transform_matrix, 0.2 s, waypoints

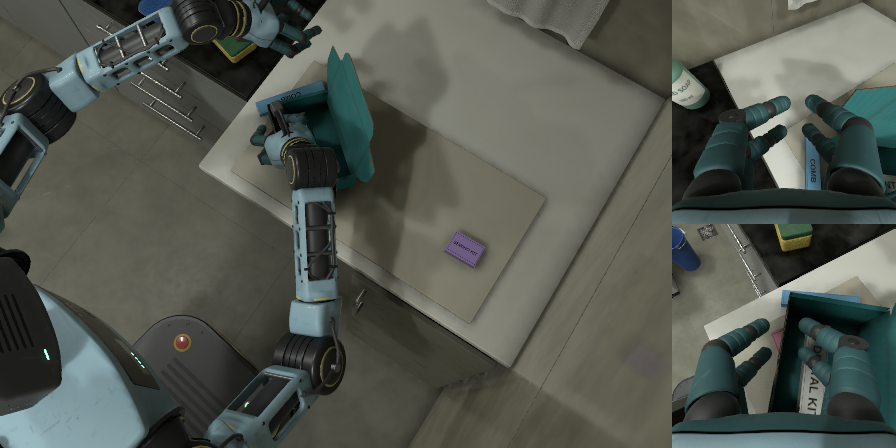R 566 102 908, 24 64 -73, 93 -36 -1, 29, tips 19 -22 131, 19 23 131, -19 25 131, -19 -23 131. L 736 190 980, 74 -33 -59, -41 -91 0, 15, tips 18 30 131, 19 -1 127, -19 -4 127, -19 30 131. Base. Camera 251 -322 2045, 22 19 -96, 67 -75 0
right matrix: 0.268 0.933 0.241 0.566 0.681 -0.360 0.637 0.102 0.682 -0.007 -0.732 0.908; gripper: 0.029; thumb: 0.019 -0.022 0.131; index: 0.019 0.023 0.131; middle: -0.019 0.025 0.131; ring: -0.019 -0.023 0.131
left matrix: 0.537 -0.409 0.738 0.736 -0.239 -0.912 -0.333 0.190 0.809 0.002 -0.587 0.980; gripper: 0.015; thumb: 0.018 0.030 0.131; index: 0.019 -0.001 0.127; middle: -0.019 -0.004 0.127; ring: -0.019 0.030 0.131
base: 0.000 0.000 0.000

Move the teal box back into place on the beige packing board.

right matrix: 0.405 0.844 0.350 0.558 0.634 -0.536 0.558 0.098 0.659 -0.004 -0.752 0.908; gripper: 0.023; thumb: 0.019 -0.020 0.131; index: 0.019 0.019 0.131; middle: -0.019 0.020 0.131; ring: -0.019 -0.019 0.131
left matrix: 0.534 -0.407 0.741 0.738 -0.239 -0.913 -0.330 0.192 0.811 -0.001 -0.586 0.980; gripper: 0.014; middle: -0.019 -0.003 0.127
